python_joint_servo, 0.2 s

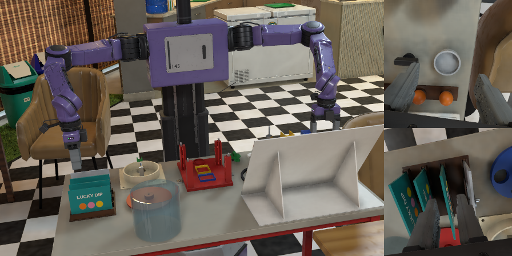R joints 97 72 69 85 -61 -88 -51, 517 -473 153, 3 0 -100, -100 1 -3, 26. L joints 104 77 55 98 -67 -81 35, 461 443 110, -1 0 -100, 14 99 0, 74. Torso joints 784. Base. Camera 1896 -327 770, -92 17 -36, 20 98 -5
right.servo_j([1.691, 1.256, 1.201, 1.484, -1.066, -1.532, -0.895])
right.gripper.move(0.026)
left.servo_j([1.812, 1.340, 0.955, 1.710, -1.163, -1.411, 0.615])
left.gripper.move(0.074)
torso.move(0.784)
base.move(0.000, 0.000, 0.000)

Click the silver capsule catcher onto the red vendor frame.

right.servo_j([1.672, 1.226, 1.166, 1.448, -1.088, -1.443, -0.938])
left.servo_j([1.682, 1.237, 0.945, 1.596, -1.203, -1.233, 0.542])
torso.move(0.783)
